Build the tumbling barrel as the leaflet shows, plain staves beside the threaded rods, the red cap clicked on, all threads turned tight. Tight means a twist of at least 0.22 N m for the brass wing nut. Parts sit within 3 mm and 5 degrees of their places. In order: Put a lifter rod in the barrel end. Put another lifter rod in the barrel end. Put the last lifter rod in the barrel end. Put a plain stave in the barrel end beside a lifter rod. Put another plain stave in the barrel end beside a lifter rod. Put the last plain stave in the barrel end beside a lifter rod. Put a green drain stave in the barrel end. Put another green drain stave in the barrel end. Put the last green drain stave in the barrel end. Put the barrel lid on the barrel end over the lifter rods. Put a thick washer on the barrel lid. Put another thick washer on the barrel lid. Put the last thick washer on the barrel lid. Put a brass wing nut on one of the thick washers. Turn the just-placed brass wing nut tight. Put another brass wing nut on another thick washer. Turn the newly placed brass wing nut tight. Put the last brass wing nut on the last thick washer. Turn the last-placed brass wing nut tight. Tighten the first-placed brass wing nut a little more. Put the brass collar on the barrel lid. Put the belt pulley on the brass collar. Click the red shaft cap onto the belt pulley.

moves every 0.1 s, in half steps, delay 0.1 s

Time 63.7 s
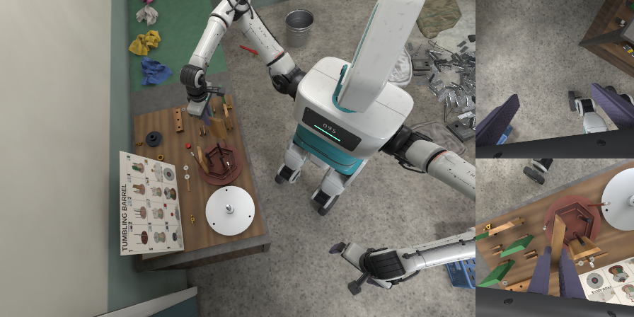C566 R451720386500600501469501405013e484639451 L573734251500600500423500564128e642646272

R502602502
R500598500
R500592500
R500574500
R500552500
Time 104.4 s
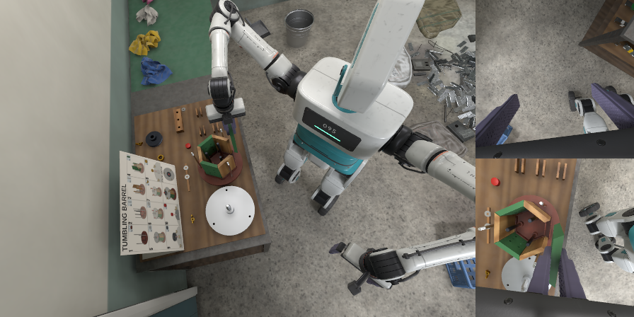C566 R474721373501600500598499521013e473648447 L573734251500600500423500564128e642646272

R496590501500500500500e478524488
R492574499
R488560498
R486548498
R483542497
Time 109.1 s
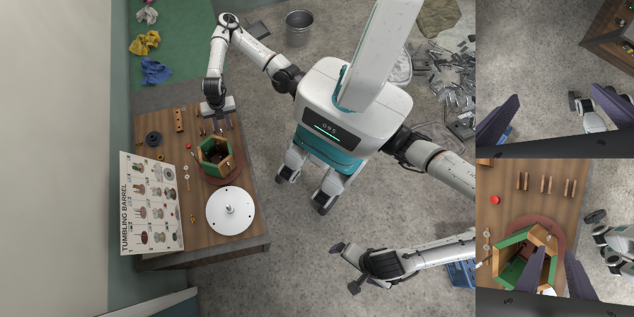C566 R463732390499600499598501520034e476667464 L573734250500600500423500564128e642646272

R478520577
R478544577500502500500
R484568563500502500504
R486586549
R488594538
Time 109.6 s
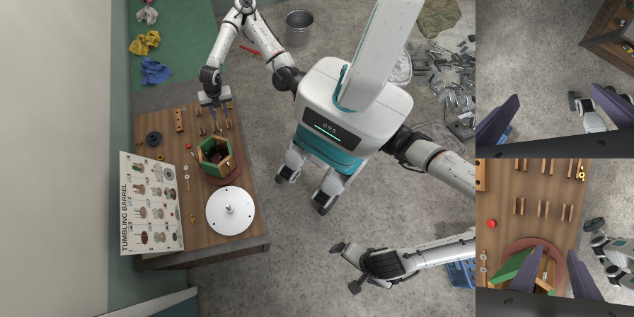C566 R458741408500600499598500520043e492658473 L573734251500600500423500564128e642646272

R490596534
R492596534500500502503
R491584530
R494568523
R497528505
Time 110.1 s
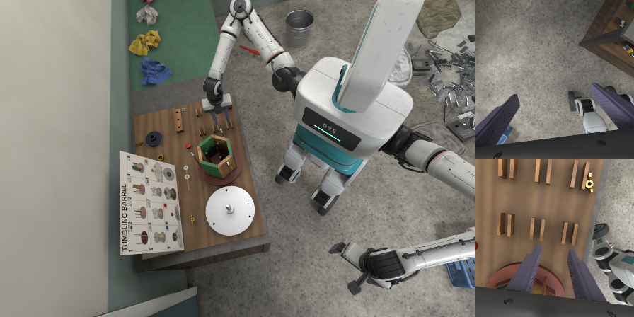C566 R455768418500600499598500520046e488660472 L573734251500600500423500564128e642646272

R502480477
R503444455
R505428442
R505422436
R507422434
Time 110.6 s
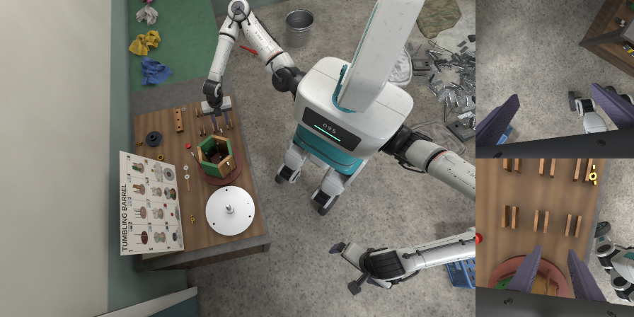C566 R456758409499600500598501520046e486662471 L573734251500600500423500564128e642646272

R507422434e459546483
R507422434
R505428432
R505442432
R507456432502502498500e416638409
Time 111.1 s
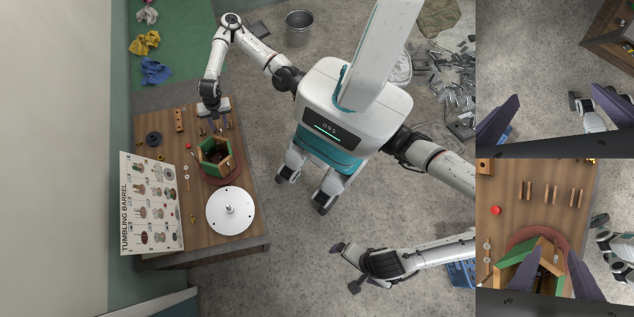C566 R457739392499600499598501520046e475675466 L573734251500600500423500564128e642646272

R507470432e429618394
R504480430e448558405
R506488428e461512413
R508490414e464498407
R510498401e469494402
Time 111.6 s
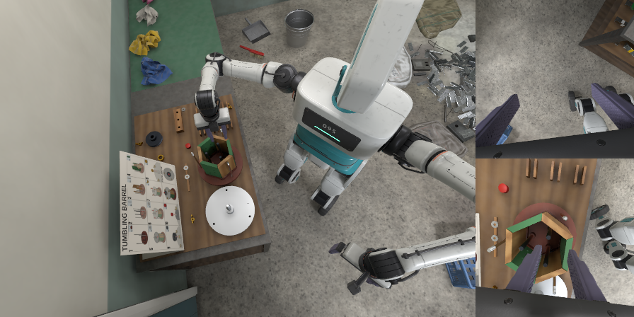C566 R459731371500600500598500519046e456696436 L573734251500600500423500564128e642645272

R509504397e477492400
R509506397e484482407
R509516399e490468418
R510528401e496466426
R508540405e499470435
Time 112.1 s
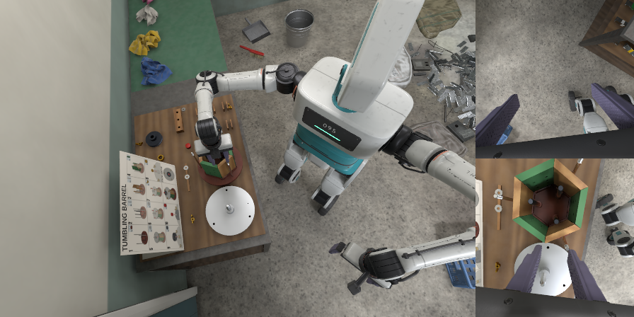C566 R461733343500600501598500519046e452690411 L573734251500600500423500564128e642646272

R507550412e505490434
R506558414e509512434
R506564416e513522433
R506566418
R508562426
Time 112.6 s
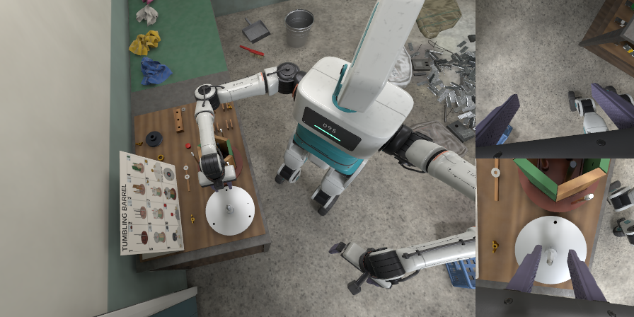C566 R463748319500600501598500519046e455691391 L573734251500600500423500564128e642645272

R505558446
R503546467
R502526486
hold
hold
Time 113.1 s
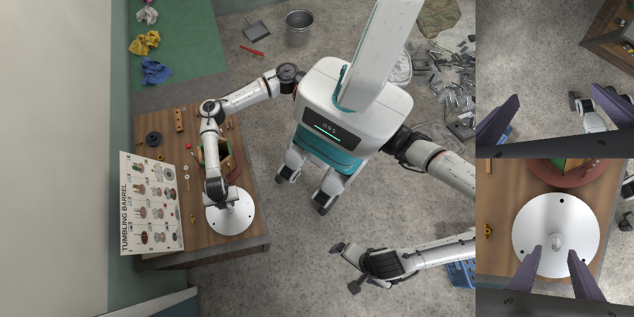C566 R464759309500600501598500519046e458695383 L573734251500600500423500564128e642645272

R504518501498502500500
R507536503
R503546504
R500548500
R500550500
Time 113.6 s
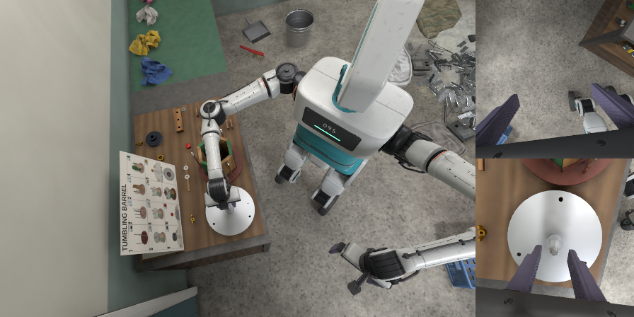C566 R464767309499600500598501518046e458700384 L573734251500600500423500564128e642645272

R502550500
R500540500
R500528500
R500514498
R500504500
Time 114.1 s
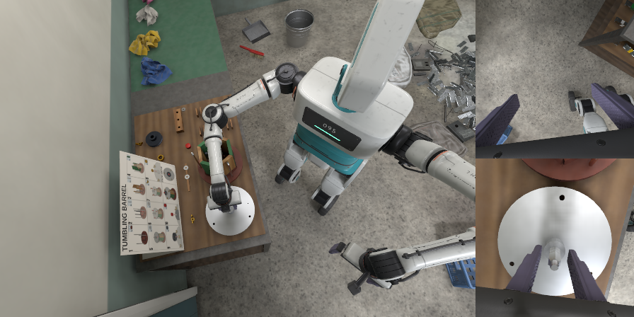C566 R464777309500600500598500518046e459704384 L573734251500600500423500564128e642645272

hold
R500500500500500498460
R500500500500500498460
R500500500500500500460
R500500500500500500460
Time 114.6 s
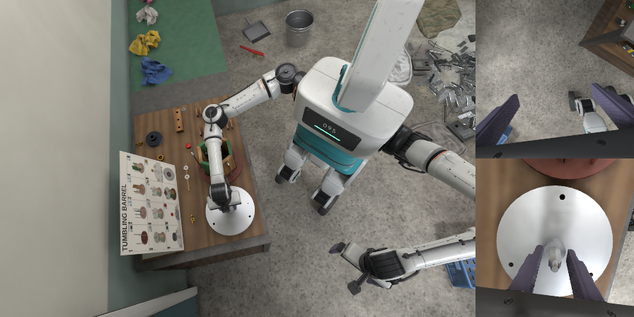C566 R464777309500600500598500518021e459704384 L573734251500600500423500564128e642645272

R500500500500500500479
hold
R500496500
R500476500
R500448500
R500414498
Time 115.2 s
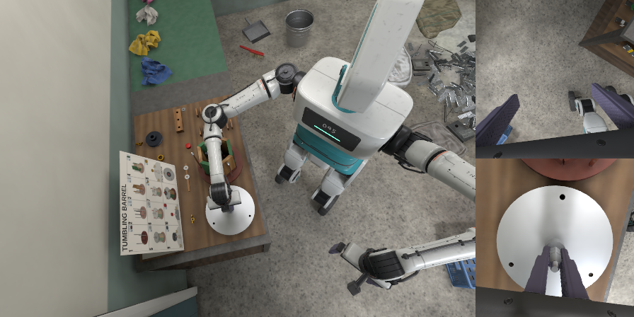C566 R464774310500600500598499518018e459702384 L573734250500600500423500564128e642645272

R502392498
R500386500
R500388500
R500390500
R502390500
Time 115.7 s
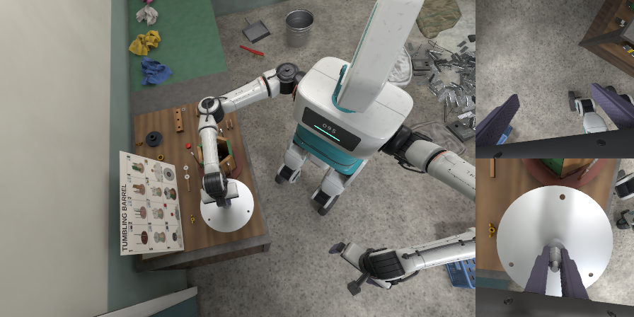C566 R464745310501600500598499518018e457690384 L573734250500600500423500564128e642645272

R499390508498502500500e500440502
R497396519498504502500e499430516
R488414547500512502500e493434542
R484438574500518500500e486446571
R479468593500522500500e481466594
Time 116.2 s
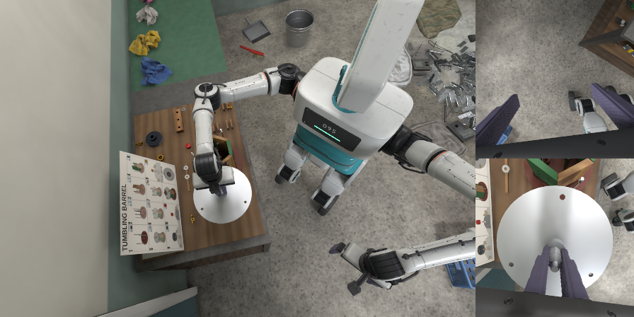C566 R463723317500600500599500511018e457676387 L573734250500600500423500564128e642646272

R478488601500524500500e483490602
R477500603502524500500e488504597
R476502601502524498500
R478504601500526498500
R478504601500526500500
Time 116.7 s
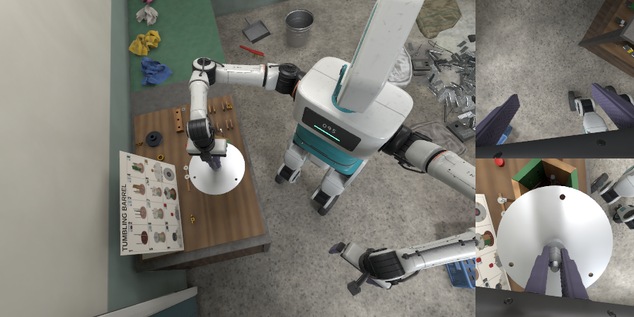C566 R456723347500600498599500486018e453675420 L573734250500600500423500564128e642646272

R478504601502524500500
R479506593502522500500
R483516570502516500500
R491522542502510500500
R497512517
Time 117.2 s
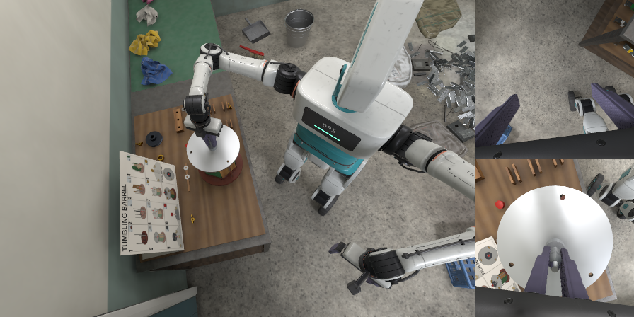C566 R451728368500600499595500469018e458681441 L573734251500600500423500564128e642646272

R501500504
hold
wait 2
R500494498500502500500
R497498496
R500502498
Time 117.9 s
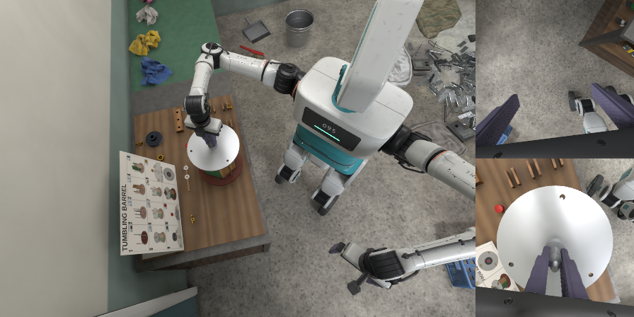C566 R451729368500600500595500468018e458681441 L573734251500600500423500564128e642645272

R502504500500500502500
R502504500
R502504500
R500504500
R500504502
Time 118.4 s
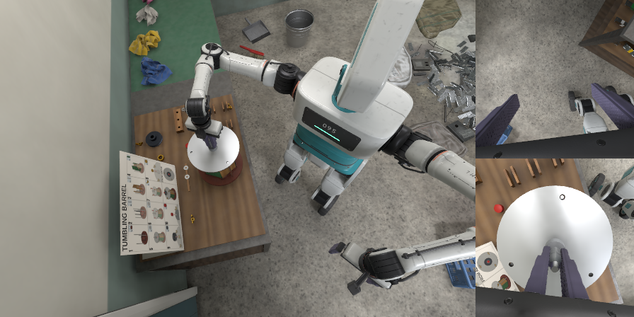C566 R451732368500600500595500468018e458682441 L573734251500600500423500564128e642645272

R502504502
R502504500
R502504500
R502504500
R502504500
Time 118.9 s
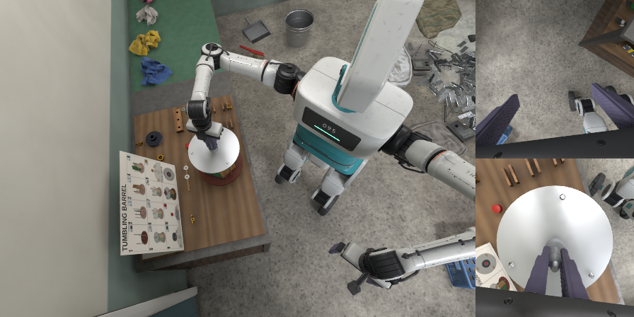C566 R451736368500600500595500468018e458683442 L573734251500600500423500564128e642645272

R500504500
R500504500
R502502500
R502498500
hold
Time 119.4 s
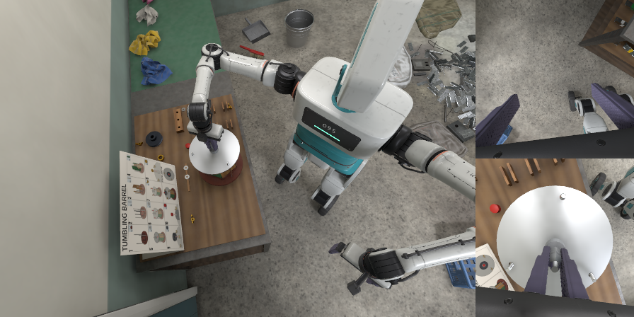C566 R451738368500600500595500468018e458683442 L573734251500600500423500564128e642645272

hold
R500502500500500500510
hold
hold
hold
hold
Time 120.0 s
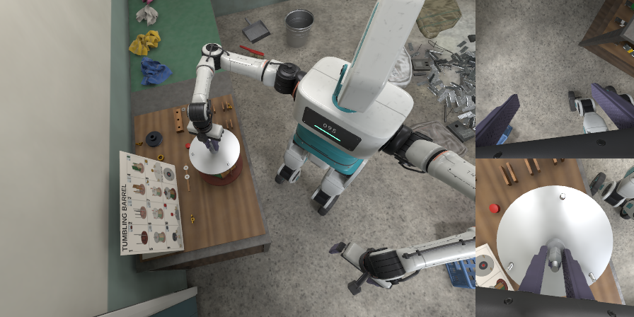C566 R451738368500600500595500468028e458683442 L573734251500600500423500564128e642645272

hold
R500490502
R500466502
R500444500
R502432500
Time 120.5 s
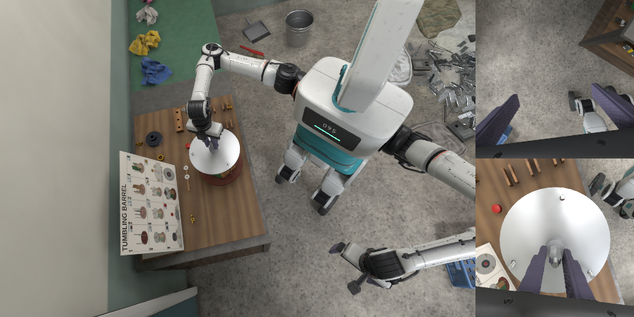C566 R451733368500600499595500468028e458683442 L573734251500600500423500564128e642645272

R496426499500496500500e498472488
R479428497498486500500e497474484
R457440495498472498506
R430466494495452497500
R409486491493438497509
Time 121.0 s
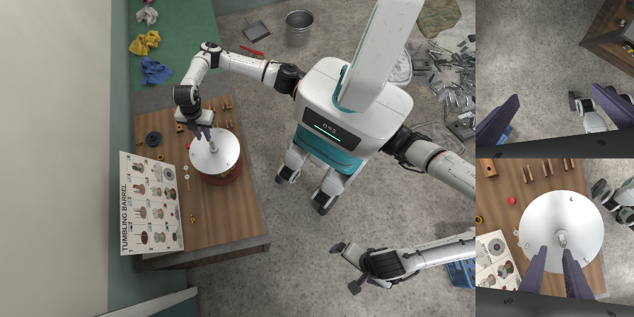C566 R442715367502600497599498489034e457677437 L573734251500600500423500564128e642646272

R403498490493434497500
R403502490492432499504
R401506490490432502500
R405518490490436502503
R417548490490446502500
